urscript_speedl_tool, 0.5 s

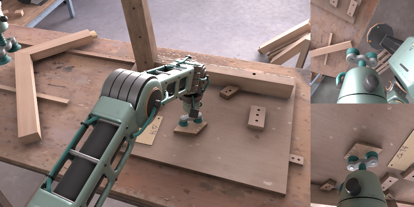R 69 747 682, 0 100 -1, -97 0 -25, 0. L -347 384 571, 6 100 -3, -14 -2 -99, 40. Camera 781, -4 70 72, 100 6 0

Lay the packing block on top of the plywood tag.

speedl(in_tool([-0.001, -0.002, 0.046, 0.00, 0.00, 0.02]), a=5) # right
rq_move(255) # right
speedl(in_tool([-0.001, 0.000, 0.000, 0.00, 0.00, 0.00]), a=5) # left
rq_move(0) # left
